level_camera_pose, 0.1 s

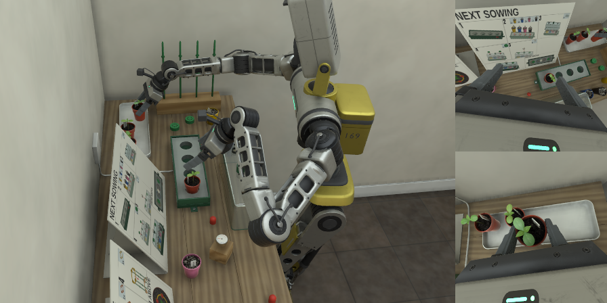R -296 1114 1528, -61 77 -15, -25 0 97, 55. L -42 895 1020, -61 77 19, 30 0 95, 110. Base. Camera 1231, 4 65 76, 100 -5 0
R426779632439577485475500597055 L489724505439577519530500595110 B500500500

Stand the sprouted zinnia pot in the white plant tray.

R426779632439577484475500597045
